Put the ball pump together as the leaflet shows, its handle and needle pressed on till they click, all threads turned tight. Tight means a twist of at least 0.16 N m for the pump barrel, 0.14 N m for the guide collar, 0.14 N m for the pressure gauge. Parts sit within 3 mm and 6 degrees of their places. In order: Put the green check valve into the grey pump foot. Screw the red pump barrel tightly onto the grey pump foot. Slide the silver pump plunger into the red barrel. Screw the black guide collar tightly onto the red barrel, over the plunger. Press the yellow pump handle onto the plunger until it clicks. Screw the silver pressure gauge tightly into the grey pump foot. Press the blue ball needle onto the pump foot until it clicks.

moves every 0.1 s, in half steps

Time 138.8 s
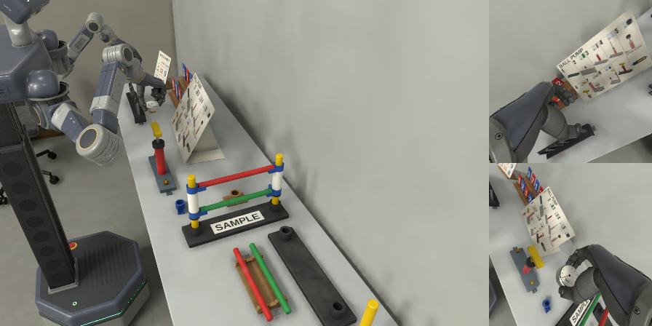C536 R418652543500600500559500581042t517517624i524574625m506574625r490543556l478541551e404636452 L366668664499600499407499463046t515484624i523423626m507423625r490460566l479461559e285668665

R518486477
R527510482t500520496
R536544494
R542572505e496548500
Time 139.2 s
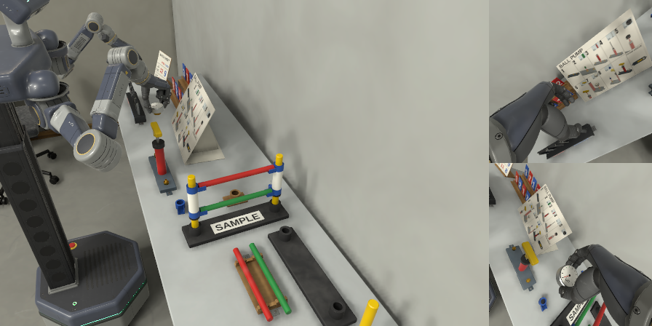C536 R423654540499600500559500581042t516517624i524574625m506574625r490543556l478541551e403640450 L366667664499600500407499463046t515484624i523423626m507423625r490460566l479461559e285668665

R537588512e494554500
R531594514e494558504
R525598516e493560510
R521600517e491558509
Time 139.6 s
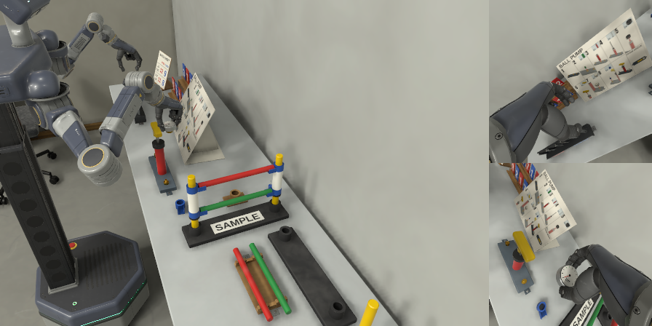C536 R431675543499600500559501581042t516517624i524574625m506575625r490543556l478541551e401653451 L366668664499600499407499463046t515484624i523423626m507423625r490460566l479461559e285668665

R515600521e489556509
R509600521e487556511
R499600520e483556511
R491600519e479556513
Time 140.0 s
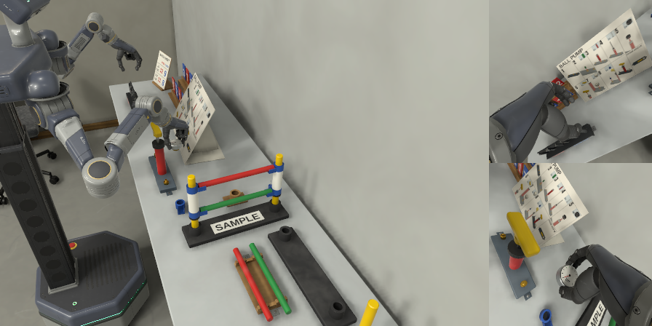C536 R434697548499600500558501581042t516517624i524574625m506575625r490543556l478541551e398665453 L366668664499600500407499463046t515484624i523423626m507423625r490460566l479461559e285668665

R481598517e475556512
R469596516e469554510
R453586515
R441574510
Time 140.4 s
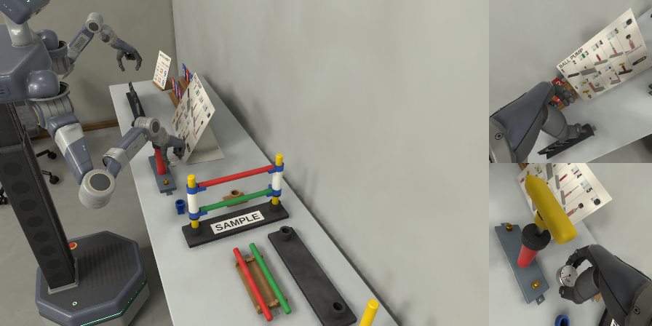C536 R427719552500600500559500581042t516517624i524574625m506575625r490543556l478541551e391677455 L366667664499600500407499463046t515484624i523423626m507423625r490460566l479461559e285668665

R447556507
R460538503
R478532499
R492532497
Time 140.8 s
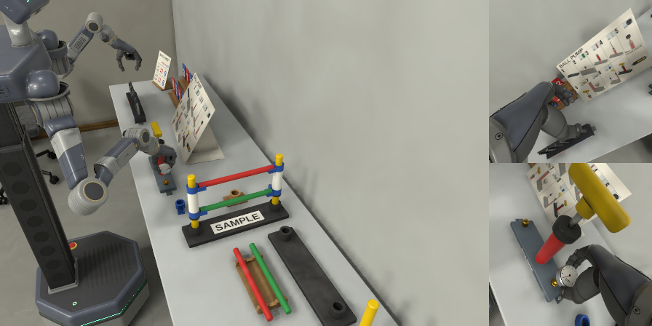C536 R418729553500600500559500581042t516517624i524574625m506575625r490543556l478541551e384684456 L366668664499600500407499463046t515484624i523423626m507423625r490460566l479461559e285668665

R498520498
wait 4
R500498498
hold
R500498498
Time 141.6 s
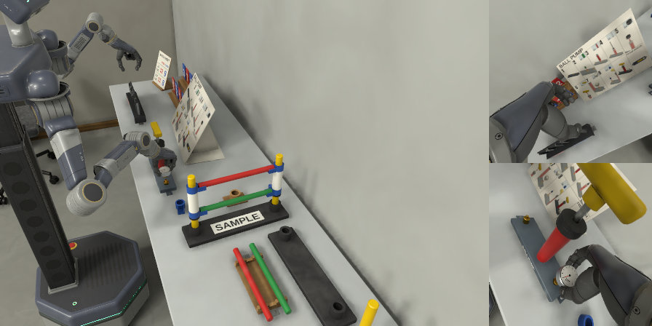C536 R419731553500600500559500581042t516517624i524574625m506575625r490543556l478541551e383685456 L366668664499600499407499463046t515484624i523423626m507423625r490460566l479461559e285668665

hold
hold
R500508498
R500518496
R498518496
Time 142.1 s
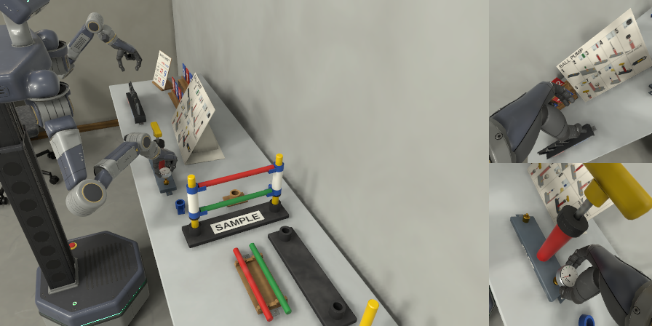C536 R419734553500600500559500581042t516517624i524574625m506575625r490543556l478541551e382685456 L366668664499600499407499463046t515484624i523423626m507423625r490460566l479461559e285668665

R498514498
R500512498
R500512498
R498510498
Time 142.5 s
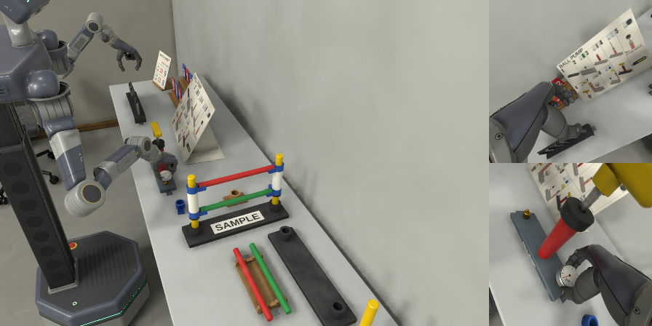C536 R419737552500600500559500581042t516517624i524574625m506575625r490543556l478541551e382686456 L366668664499600500407499463046t515484624i523423626m507423625r490460566l479461559e285668665

R496510498
hold
hold
R498502498498544500500
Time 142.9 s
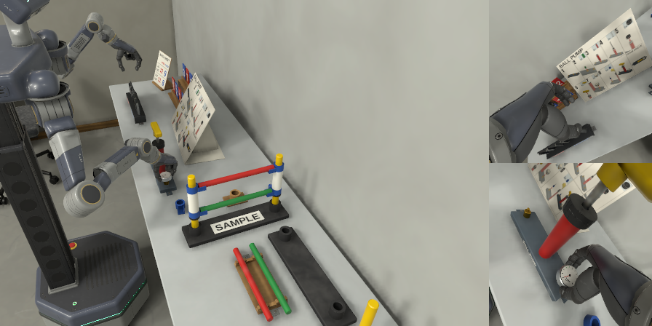C536 R419738552500600500559500581042t515517624i524575625m506575625r490543556l478541551e381686456 L366668664499600500407499463046t515484624i523423626m507423625r490460566l479461559e285668665

R498502498498588500500
R498502498500608500500
R498502498500606500500t501515498i499492499m500492498
R498500498500570500500t501506499i499497499m500497499
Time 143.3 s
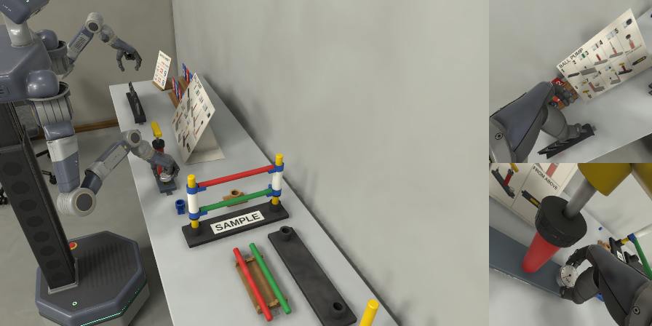C536 R419738552500600500597500523042t515517624i524574625m506575625r490543556l478541551e364706475 L365668664499600500407499463046t515484624i523423626m507423625r490460566l479461559e285668665

R498498498498524500500t500499500i500501500m500501500
R498498498498474500500t501498500i500502500m500502500
R498498498500438500500t501497500i500503500m500503500
R498498496502422500500t500496500i500504500m500503500
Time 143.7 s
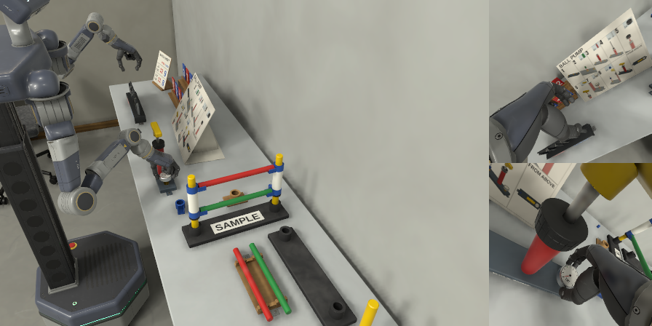C536 R419738552500600499594500534048t515514624i524577625m506578625r490543556l478541551e366703471 L366668664499600499407499463046t515484624i523423626m507423625r490460566l479461559e285668665

R500496498502422500500t500496500i500505500m500504500r500498503l500499503
R500480498504448500500t500498500r500498506
R500466498508480503500r500499504l501497504
R502468500514496505500r499501505l501499505
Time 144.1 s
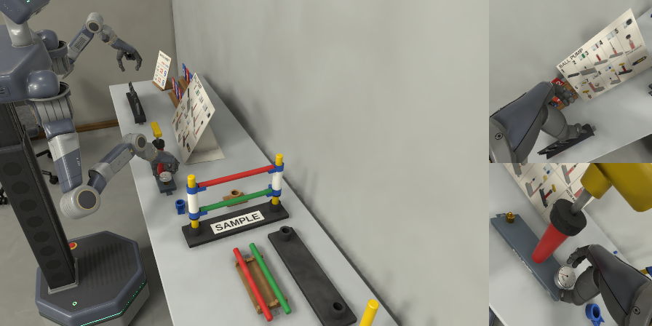C536 R419734552499600502574499567055t515511624i524582625m506581625r490541560l478540555e375693459 L366668664499600499407499463046t515484624i523423626m507423625r490460566l479461559e285668665

R506480502516500507500r500500505
R514492507520500507500i499500500
R519500511520500507500r500499503l500500502
R516508507514502505500t500501500
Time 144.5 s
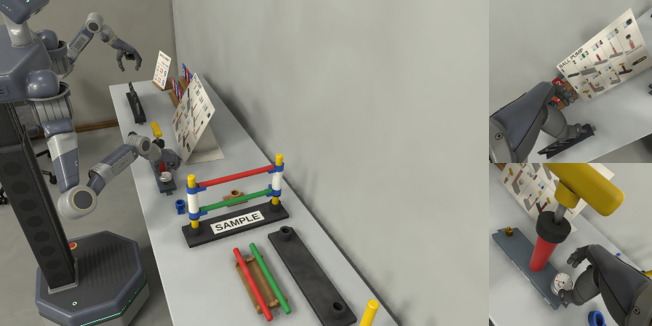C536 R421732555494599515574495567055t515511624i524582625m506581625r490541565l479539559e374691457 L366668664499600500407499463046t515484624i523423626m507423625r490460566l479461559e285668665

R504514502
R494512506
R491508511
R493508520
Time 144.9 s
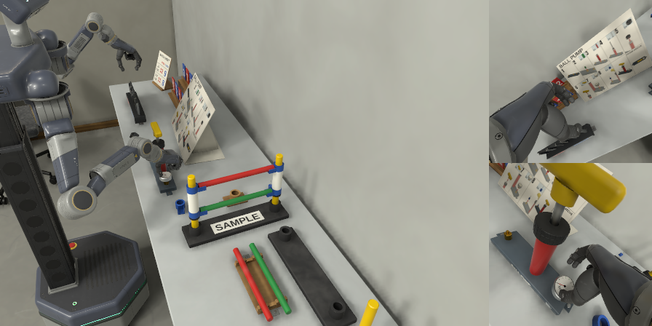C536 R422733556493598518575494566055t513511624i523582625m506581625r490540566l479539560e374692458 L365667664499600500407499463046t515484624i523423626m507423625r490460566l479461559e285668665

R499508522500500500500t502501501
R507508520t502503501
R511508517
R515508511t501507500
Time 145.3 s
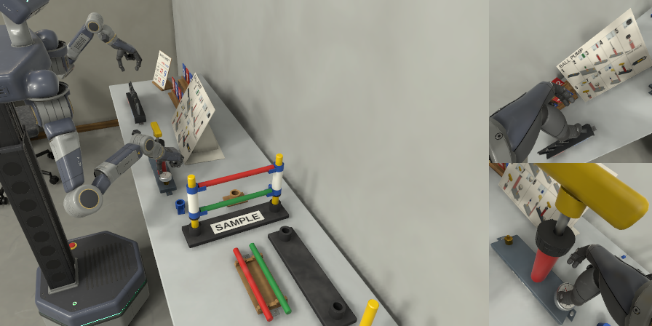C536 R422733561492598517575495566060t516506625i523582625m506581625r490540566l479539560e377694462 L366668664499600499407499463046t515484624i523423626m507423625r490460566l479461559e285668665

R522506507t500509500
R524506500t498510500
R522506493
R521506485t495508499
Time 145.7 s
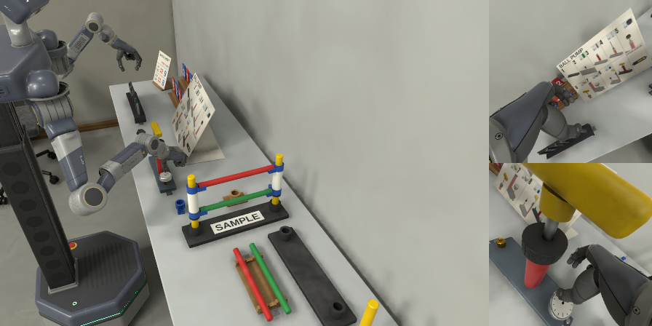C536 R427733562492598517575495566055t519512625i523582625m506581625r490540566l479539560e380694464 L366668664499600499407499463046t515484624i523423626m507423625r490460566l479461559e285668665

R517506481
R512506477t494505499
R506506474t494503500
R500506474t493501500
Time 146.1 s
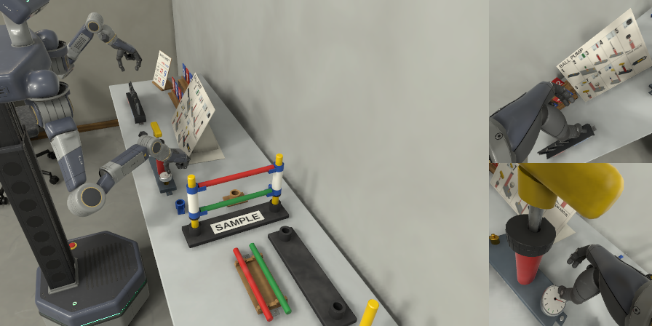C536 R429733558492598518575494566049t518517624i523582625m506581625r490540566l479539560e379692461 L365668664499600499407499463046t515484624i523423626m507423625r490460566l479461559e285668665

R496506476t493499500
R489506479t493497500
R483506481t493495500
R479506487t494494500
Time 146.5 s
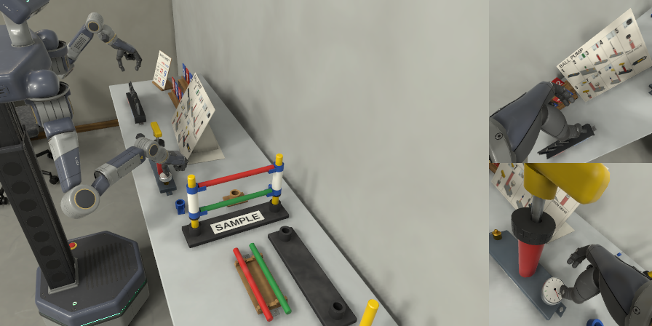C536 R427733555492598518575494566048t515518624i523582625m506581625r490540566l479539560e375691458 L365668664499600499407499463046t515484624i523423626m507423625r490460566l479461559e285668665

R478506493t495492500
R478506501t497491500
R480506507t499491500
R483508513t500492501
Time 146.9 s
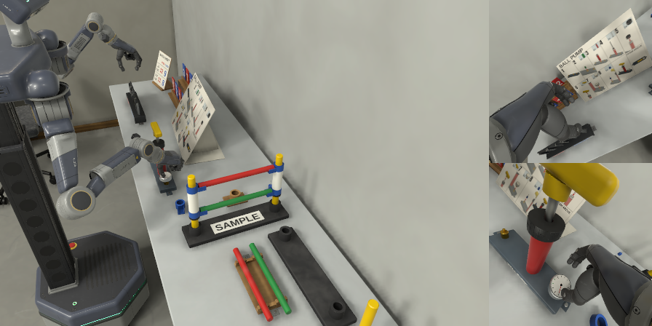C536 R423733555493598518575494566052t510514623i523582625m506581625r490540566l479539560e373692458 L366668664499600499407499463046t515484624i523423626m507423625r490460566l479461559e285668665

R485508517t502493501
R491508519t504495501
R499508520t505498501
R505508518t506501501
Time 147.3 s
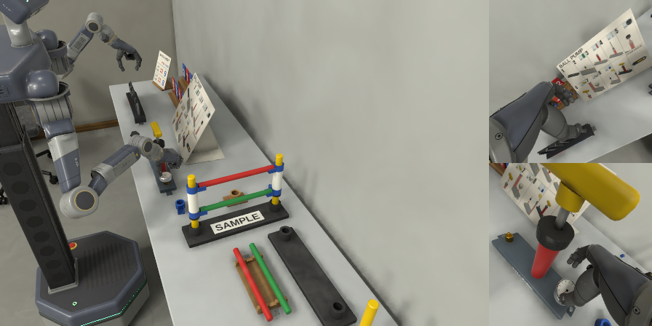C536 R422733559492598517575494566062t511504624i523582625m506581625r490540566l479539560e374695461 L366668664499600500407499463046t515484624i523423626m507423625r490460566l479461559e285668665

R511508517t506505500
R517508513t505508500
R520508507t502511500
R522506499t499512500
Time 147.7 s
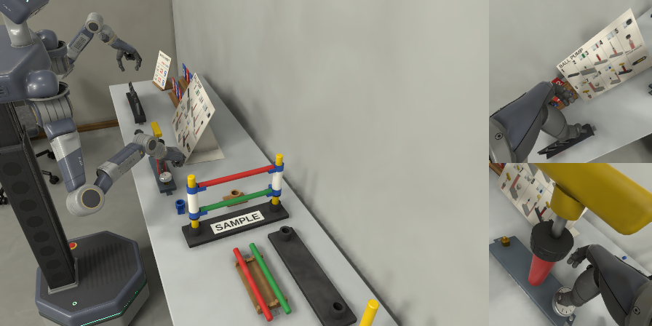C536 R424734562491598517575495566062t520504624i523582625m506581625r490540566l479539560e377696465 L365668664499600499407499463046t515484624i523423626m507423625r490460566l479461559e285668665

R525506492t497512500
R521506485t495511500
R517506479t493509500
R512506475t492507500
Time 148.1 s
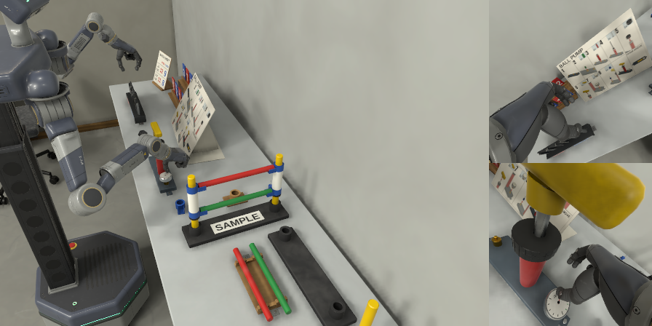C536 R428734560492598517575495566053t520514624i523582625m506581625r490540566l479539560e379694464 L366668664499600499407499463046t515484624i523423626m507423625r490460566l479461559e285668665

R506506474t492505500
R500506476t492503499
R494508476t492500499
R487506477t492498500
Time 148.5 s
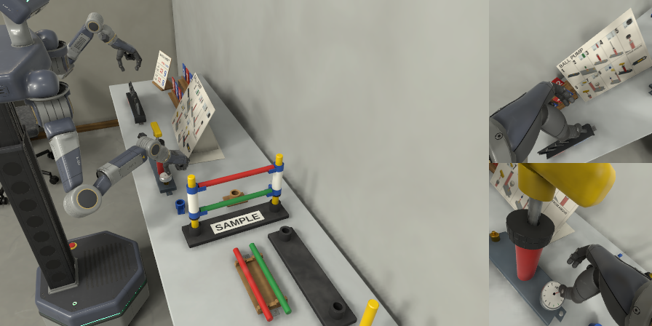C536 R428734556492598518575494566047t517519624i523582625m506581625r490540566l479539560e376693460 L366668664499600499407499463046t515484624i523423626m507423625r490460566l479461559e285668665

R483506481t492495500
R481506489t493493500
R478506495t495492500
R484506497t497491500
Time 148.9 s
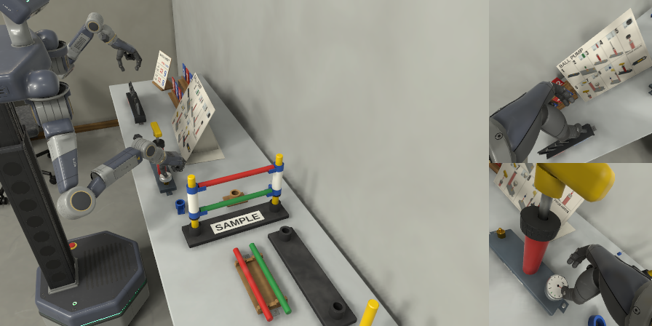C536 R425734554493598518575494566048t511518623i523582625m506581625r490540566l479539560e372693458 L366668664499600499407499463046t515484624i523423626m507423625r490460566l479461559e285668665

Rt499491501
Rt500491501
hold
Rt500494500
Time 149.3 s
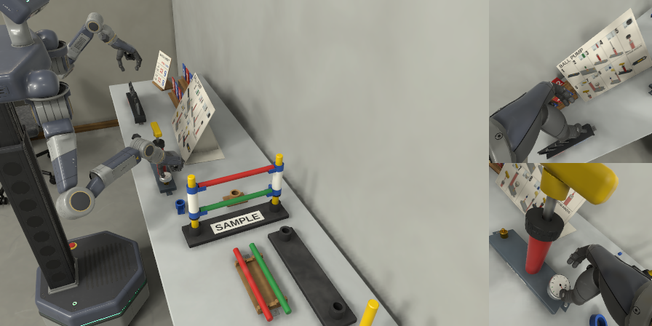C536 R424733554492598518575494566055t513512624i523582625m506581625r490540566l479539560e372693458 L366668664499600499407499463046t515484624i523423626m507423625r490460566l479461559e285668665

hold
R498508496t500495500
R492508501
R484510507
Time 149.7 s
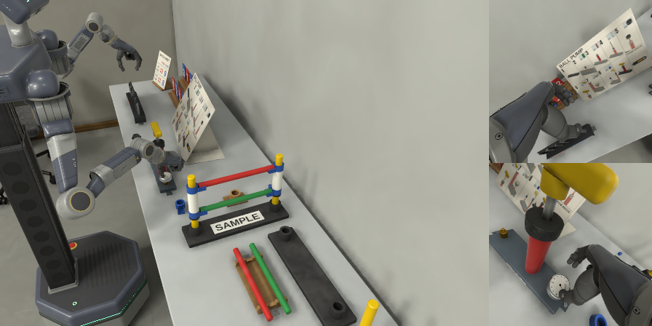C536 R424734554493598517575494566055t514511624i523582625m506581625r490540566l479539560e372693459 L366668664499600499407499463046t515484624i523423626m507423625r490460566l479461559e285668665

R483510513
R487510515t502498500
R495506520t502501500
R499506522t503503501
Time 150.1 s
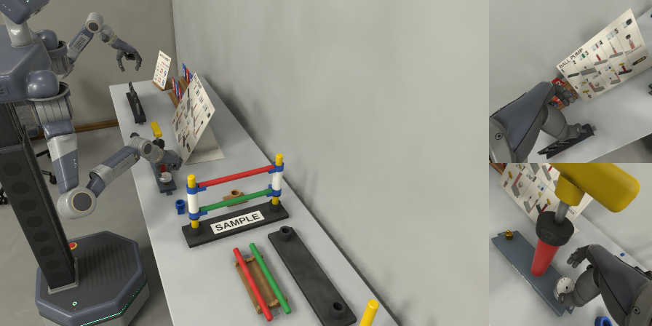C536 R421734558492598517575494566063t512504624i523582625m506581625r490540566l479539560e372696461 L366668664499600500407499463046t515484624i523423626m507423625r490460566l479461559e285668665

R507504520t504507501
R513504517t503510501
R519504511t501514501
R524502506t497516500
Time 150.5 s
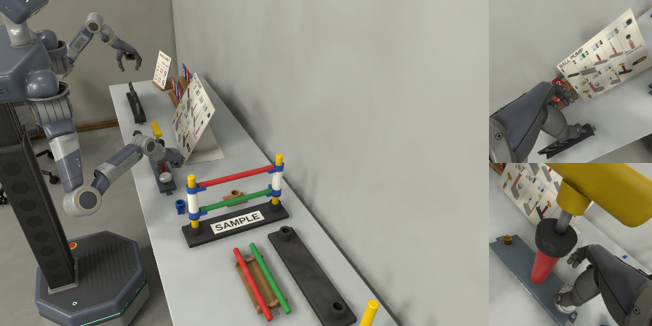C536 R423735562491598517575495566065t522502625i523582625m506581625r490540566l479539560e375697465 L365668664499600499407499463046t515484624i523423626m507423625r490460566l479461559e285668665

R526502498t493517500
R527502490t490515499
R523502480t487507499e513486487
R516502477t489500499
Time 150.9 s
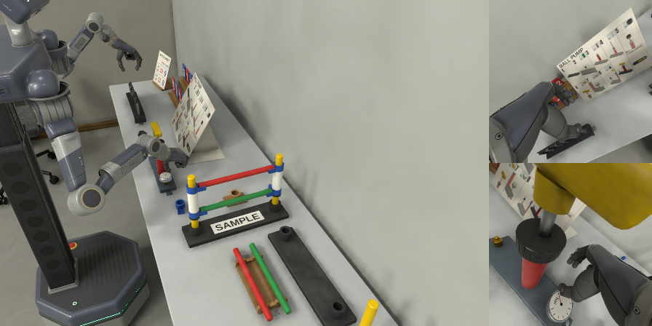C536 R428735561492598518575494566044t517522624i523582625m506581625r490540566l479539560e377696465 L366668664499600499407499463046t515484624i523423626m507423625r490460566l479461559e285668665

R510502477t492496500
R504502476t495493500
R496502476t497490501
R489502477t498487501
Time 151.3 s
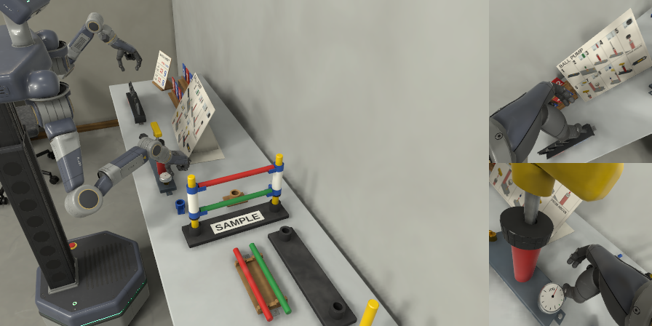C536 R430735557493598518575494566042t510524623i523582625m506581625r490540566l479539560e376694461 L366668664499600499407499463046t515484624i523423626m507423625r490460566l479461559e285668665

R483502481t501484501
R477504486t504483501
R474502494t507486501
R474500500t509491501
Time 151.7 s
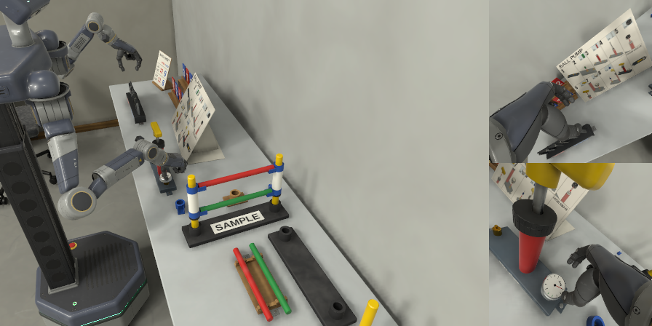C536 R426735553493598517575494566058t508508623i523582625m506581625r490540566l479539560e372693458 L366667664499600500407499463046t515484624i523423626m507423625r490460566l479461559e285668665

R476500506t509496501
R477500511t508500501
R481502515t506504501
R487502519t505506501
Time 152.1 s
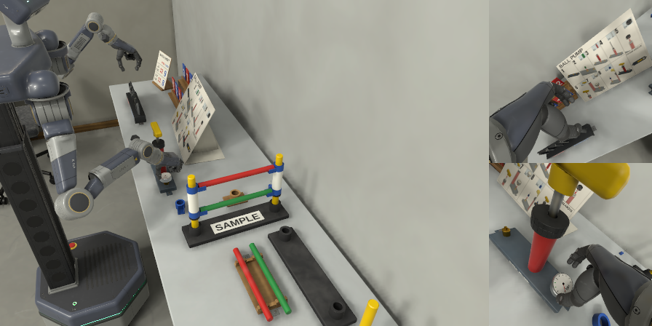C536 R422735555493598517575494566064t516503624i523582625m506581625r490540566l479539560e370695459 L366668664499600500407499463046t515484624i523423626m507423625r490460566l479461559e285668665

R493500522t503508500
R499500520t501509500
R501500512t499510500
Rt498510500
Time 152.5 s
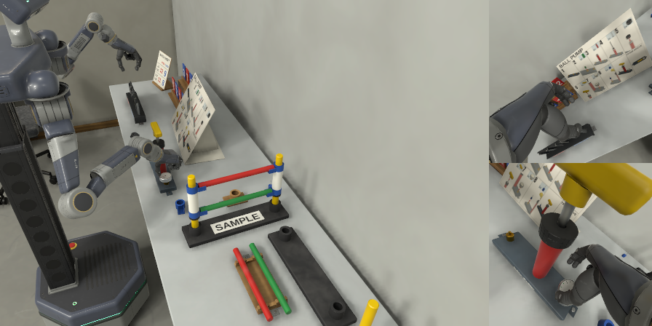C536 R421735559492598517575494566060t519506624i523582625m506581625r490540566l479539560e371697462 L366668664499600500407499463046t515484624i523423626m507423625r490460566l479461559e285668665

Rt498510500
Rt497511500
Rt496512500
R504492500t496513499
R504482498500500498500t495514499
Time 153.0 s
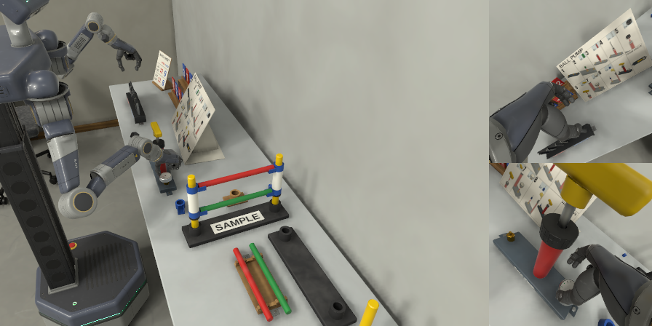C536 R421735559492598517575495566059t518507625i523582625m506581625r490540566l479539560e371697463 L365668664499600500407499463046t515484624i523423626m507423625r490460566l479461559e285668665

R505482484494500496500t495514499
R500494468484500493500t498502500
R488500467479500491500t501494501
R478504476479498491500t501492501
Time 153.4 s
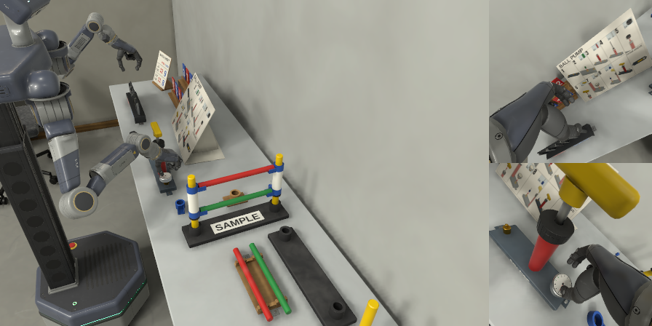C536 R421733554496600507575498567049t514517624i523582625m506581625r490540566l479539560e372695461 L366668664499600499407499463046t515484624i523423626m507423625r490460566l479461559e285668665

R483510489484500493500t501495500
R494516498492500497500
R498524500
R500528498500494500500
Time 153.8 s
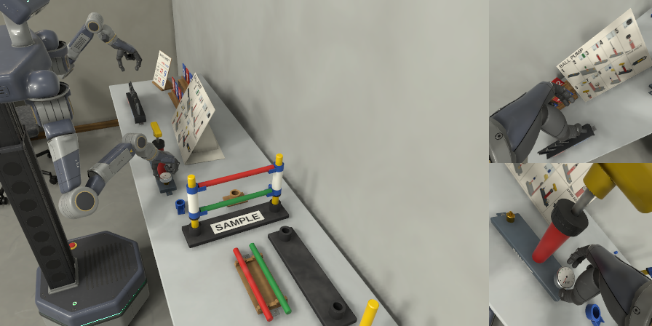C536 R419736552499600500574501567054t515512624i523582625m506581625r490540566l479539560e372696462 L366668664499600499407499463046t515484624i523423626m507423625r490460566l479461559e285668665

R498518498500462500500
R496506498500428500500t500502500i500498500m500498500
R500498498502416500500t500505500i500495500m500495500
R502496498502418500500t500505500m500495500
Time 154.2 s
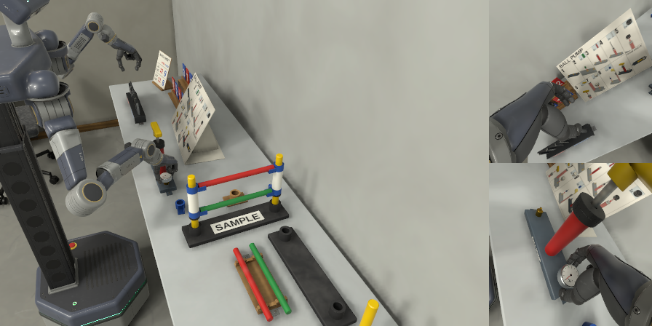C536 R418739552499600499538501592050t515514624i523580625m506579625r490540566l479539560e386681454 L366668664499600500407499463046t515484624i523423626m507423625r490460566l479461559e285668665

R502496500502428500500t500505500i500495500m500495500
R500496502502456500500t500504500i501500500m500501500
Rt500502500i500499500m500498500
Rt500510499i500496500m500496499r500500498l500500498
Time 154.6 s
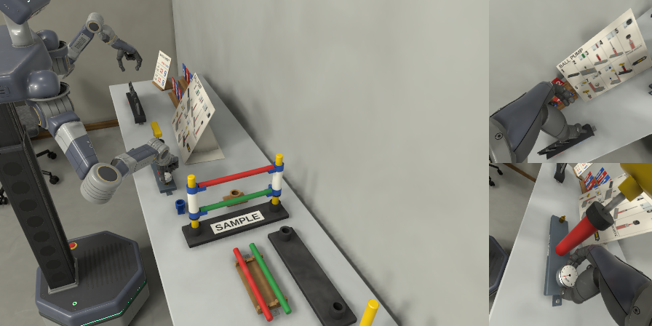C536 R419739552500600499505501600046t516516625i524577625m506577625r490540566l479539560e397670455 L366668664499600499407499463046t515484624i523423626m507423625r490460566l479461559e285668665

Rt501516497i499493499m500492498r500500497l501500497
Rt501518497i499492499m500492498r500500497
Rt501519497i499491499m500490498r500500497l501501497
Rr500500497
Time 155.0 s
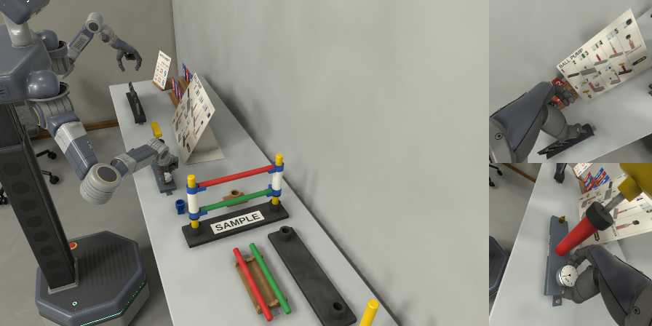C536 R419739552499600500505500600043t516517625i524575625m506576625r490540563l479539556e397670455 L366668664499600500407499463046t515484624i523423626m507423625r490460566l479461559e285668665

Rr500500497l500500498
R500498500500508500500t500519496r500500497l500500498
R498500498500536500500
R498500498500562500500t501519496r500501497l500501498e444554492
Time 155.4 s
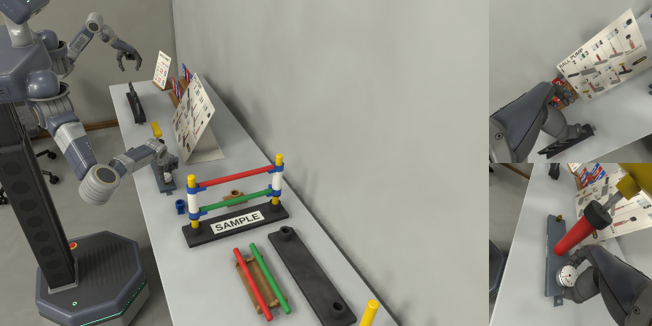C536 R419739552499600500517500599043t515517625i524575626m506575626r490540559l479540554e394672454 L366668664499600500407499463046t515484624i523423626m507423625r490460566l479461559e285668665

R498500498500576500500
R500500498498586498500
R500500498498586498500t506519496m499490497r500501499l500501499
R502498498500558498500t509518497
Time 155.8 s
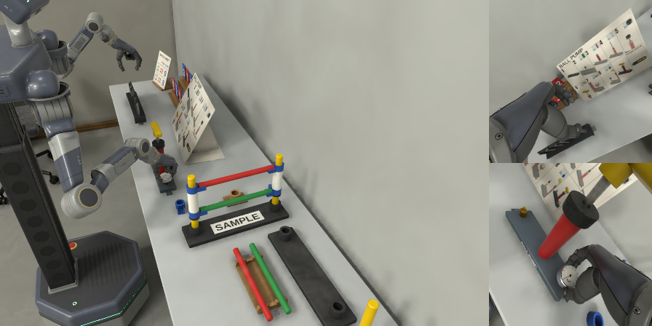C536 R418739552499600500570500572042t510518624i525575626m507576626r490541557l478541552e375692459 L366668664499600500407499463046t515484624i523423626m507423625r490460566l479461559e285668665

R502498498500524500500
Rt511518497i498492498r499501499l500500499
hold
R498498500498504500500
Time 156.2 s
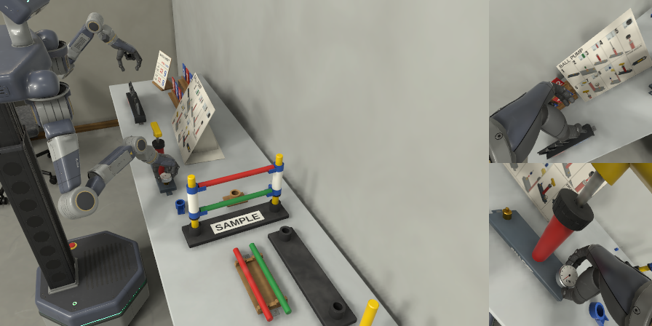C536 R419739552499600500576500564042t511517624i524575625m506575625r490542556l478542551e372695461 L366668664499600500407499463046t515484624i523423626m507423625r490460566l479461559e285668665

R498498500498538500500t511519497r500501499
R496498500500574500500
R494498502502562498500t512519497m500494499
hold
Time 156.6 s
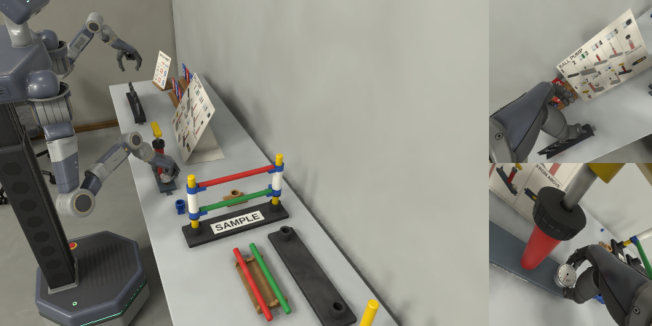C536 R420739551500600500594500533039t509519624i524575625m506572624r490543556l478542551e365703471 L366667663499600500407499463046t515484624i523423626m507423625r490460566l479461559e285668665

R493498510500506500500t516518496i498490498m500496499
hold
R493498510
R493498510502502500500
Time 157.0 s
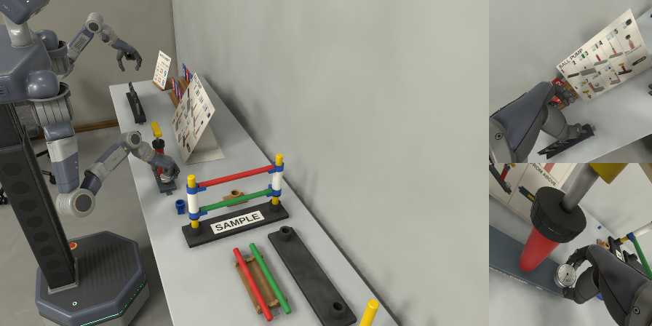C536 R420739551500600499595500531039t509519624i524575625m506571624r490543556l478542551e364704472 L366667663499600500407499463046t515484624i523423626m507423625r490460566l479461559e285668665

R493498510502522500500
R493498510502540502500
R491498511502532502500
R491498513502514500500
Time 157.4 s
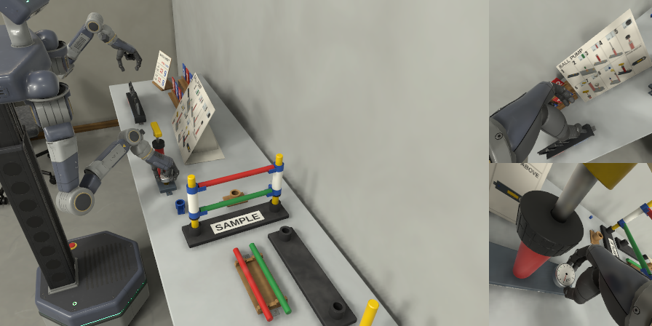C536 R420739550500600499599500511036t507521623i523574625m506570624r490543556l478542551e361707478 L366667663499600500407499463046t515484624i523423626m507423625r490460566l479461559e285668665

hold
hold
Rt514513499i498492499m500499500
Rt505505500i499497500
Rt500499500i500501500m500501500
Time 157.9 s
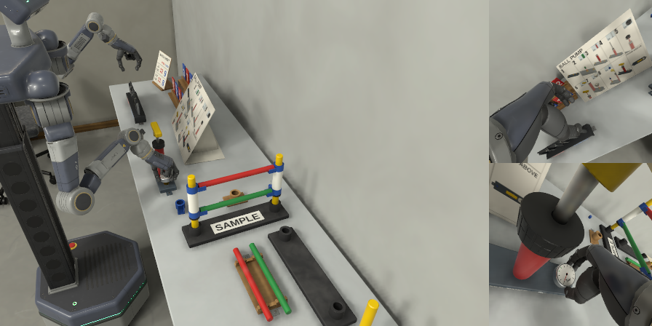C536 R420739550500600499599500511037t505521623i523575625m506570624r490543556l478542551e361708479 L366667663499600500407499463046t515484624i523423626m507423625r490460566l479461559e285668665

Rt501498500i501502500m500502500
Rt503497500i501503500m500503500
Rt502497500i500503500m500502500
Rt506491501i500508500m501509500r500499502l500499501
